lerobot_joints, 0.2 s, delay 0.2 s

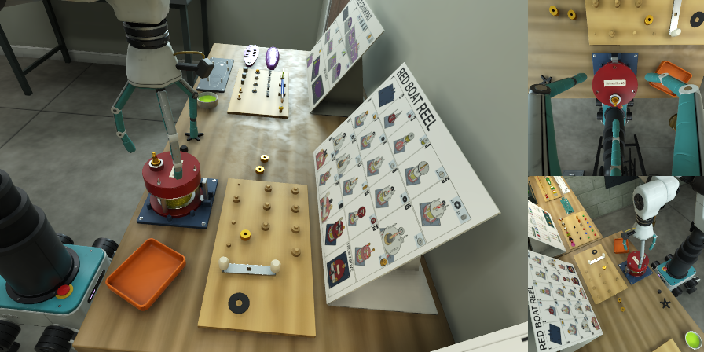R joints 119 29 -98 124 108 -82 -148, 466 -7 143, 0 0 -100, -49 -87 0, 126, tips 0 -69 200, 60 35 199, -60 35 200. Torso joints 260. Base. Camera 662 -470 530, -2 73 -68, 99 8 6
{"j1.pos": 119.3, "j2.pos": 29.0, "j3.pos": -98.3, "j4.pos": 124.4, "j5.pos": 108.0, "j6.pos": -81.6, "j7.pos": -148.3, "grip.pos": 72, "thumb_x.pos": 0.0, "thumb_y.pos": -69.3, "thumb_z.pos": 199.7, "index_x.pos": 59.8, "index_y.pos": 34.7, "index_z.pos": 199.2, "middle_x.pos": -59.8, "middle_y.pos": 34.7, "middle_z.pos": 199.6, "t1.pos": 260.2, "forward.pos": 0.0, "left.pos": 0.0, "turn_left.pos": 0.0}

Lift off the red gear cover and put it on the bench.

{"j1.pos": 115.8, "j2.pos": 28.6, "j3.pos": -102.6, "j4.pos": 126.0, "j5.pos": 101.9, "j6.pos": -77.9, "j7.pos": -146.7, "grip.pos": 72, "thumb_x.pos": 0.0, "thumb_y.pos": -69.5, "thumb_z.pos": 199.7, "index_x.pos": 60.0, "index_y.pos": 34.6, "index_z.pos": 200.0, "middle_x.pos": -60.0, "middle_y.pos": 34.9, "middle_z.pos": 199.5, "t1.pos": 260.5, "forward.pos": -0.1, "left.pos": 0.1, "turn_left.pos": 0.0}
